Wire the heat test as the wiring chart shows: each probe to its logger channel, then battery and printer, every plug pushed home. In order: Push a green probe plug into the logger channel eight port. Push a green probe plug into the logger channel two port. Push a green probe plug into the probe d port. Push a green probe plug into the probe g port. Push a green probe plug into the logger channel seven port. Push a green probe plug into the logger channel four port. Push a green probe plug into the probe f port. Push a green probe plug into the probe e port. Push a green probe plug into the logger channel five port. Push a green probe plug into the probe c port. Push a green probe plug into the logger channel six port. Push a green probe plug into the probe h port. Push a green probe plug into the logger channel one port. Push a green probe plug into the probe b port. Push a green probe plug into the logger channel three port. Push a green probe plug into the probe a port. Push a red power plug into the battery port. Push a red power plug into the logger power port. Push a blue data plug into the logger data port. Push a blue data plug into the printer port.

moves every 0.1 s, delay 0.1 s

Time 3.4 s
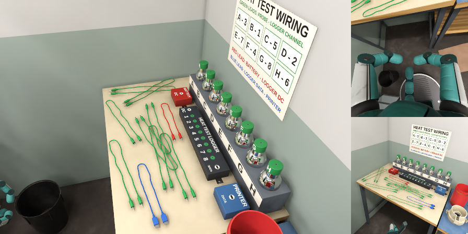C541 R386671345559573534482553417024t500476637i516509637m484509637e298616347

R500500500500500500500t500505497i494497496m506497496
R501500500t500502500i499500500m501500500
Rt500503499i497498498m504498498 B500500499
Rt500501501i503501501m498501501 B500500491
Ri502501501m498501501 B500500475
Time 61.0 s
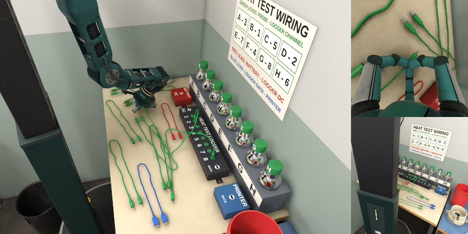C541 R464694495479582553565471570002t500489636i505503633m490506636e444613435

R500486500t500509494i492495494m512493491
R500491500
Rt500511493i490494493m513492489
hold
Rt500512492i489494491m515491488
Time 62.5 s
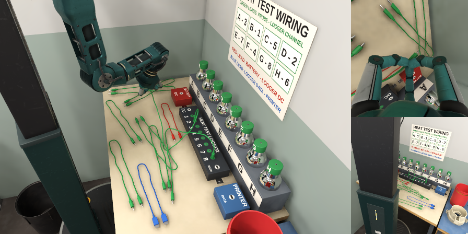C541 R476669498499582557552452571001t500490637i504503634m491505637e439614431

R535484484493490474500i482489482
R535485480491489475500t500519484i481489481m523487477
R535484478490489476500i481489480m523487476
R536482476489489478500
R537480474489490479500t500520483i480488479m524486475
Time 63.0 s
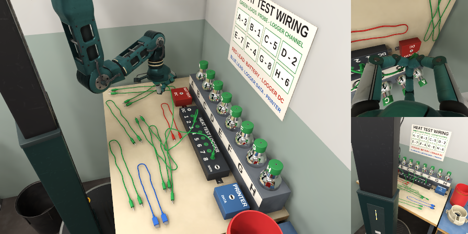C541 R498658485528585546509450586001t500490637i504503634m491505637e438614429

R538480473489490480500t500521482i479488478m525486473
R538480473488491480500
R537480474487491480500t500521481i478488477m526485472
R536480476485491480500t500522481i478487476m526485471
R535480478483491480500
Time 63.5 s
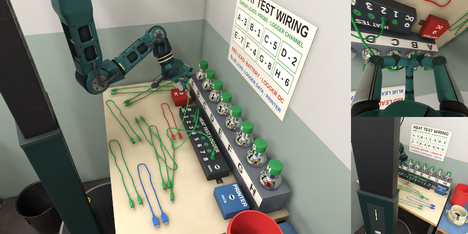C541 R517648473548580535481471594000t500490637i504503635m491505638e437614428

R535478479482491481500
R535477479482491482500
R535476479481492483500t500522480
R536478479480493485500
R537482481479494486500
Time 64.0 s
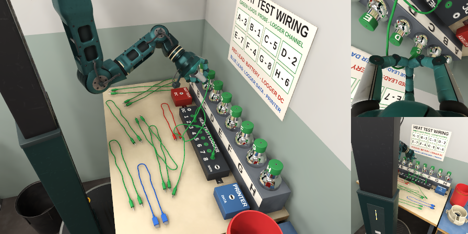C541 R536635461568571519462512592000t500490638i504503635m491505638e439614429

R539492487482496489500
R538504494487497492500
R531514499492498496500
R521520501
R510514502499499499500
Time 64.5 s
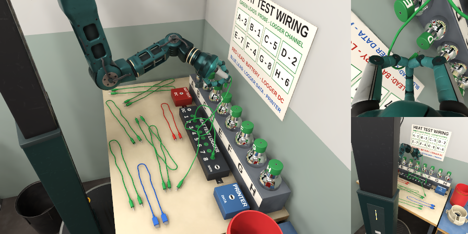C541 R554638458575565508461535585000t500490638i504503635m491505638e447613434

hold
R499501500t500521482i479488478m525486473
Rt500518485i482490483m521488479
Rt500517486i483490484m520488480
hold
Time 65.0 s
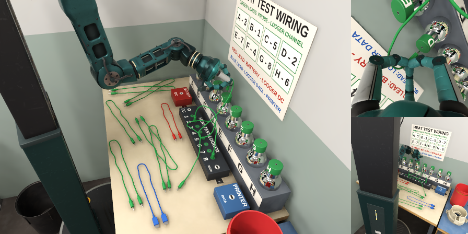C541 R554639458576565509460535585000t500490638i504503635m491505638e447613434

hold
R501502500500501497500
R501504500499501495500
R500506500
R499506500
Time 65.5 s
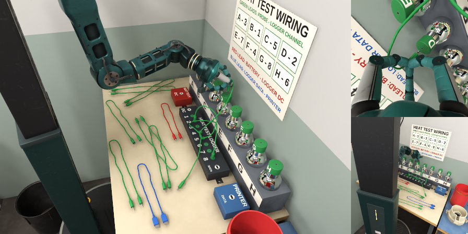C541 R555641458579561507463538585000t500490638i504503635m491505638e447613434

R500508500
R500509500
R499508500t500518485i482490483m521488479
Rt500519483i480489480m524486475
Rt500521481i479488477m525485472
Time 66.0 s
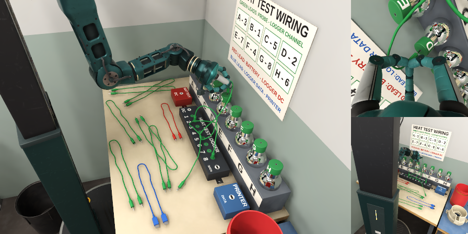C541 R554642458579560508463538585000t500490638i504503635m491505638e446613434

Rt500522481i478487476m526485471
R501507500
R500505499t500522480
R500503499
R501502500
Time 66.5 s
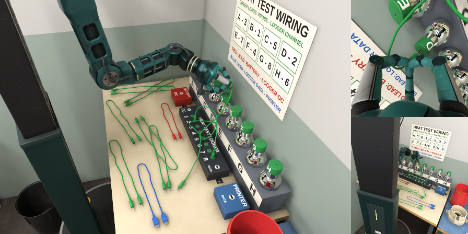C541 R555642458579561508463538585000t500490638i504503635m491505638e446613434

hold
hold
hold
hold
R500499500
